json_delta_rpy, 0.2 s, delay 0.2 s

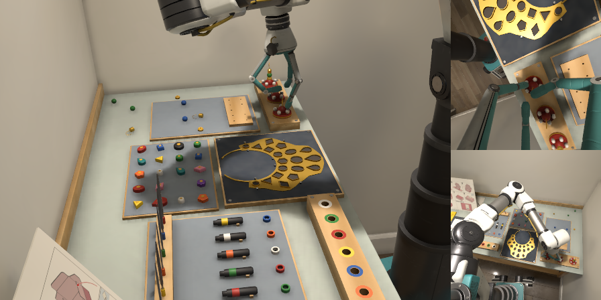R -323 -266 58, 16 8 -98, -88 -43 -18, 9, tips 0 0 200, 13 8 146, -14 8 146. Base. Camera 787 -716 658, -83 21 -53, 27 96 -4

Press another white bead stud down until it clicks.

{"arm": {"position": {"x": -0.2, "y": -0.8, "z": -3.8}}}
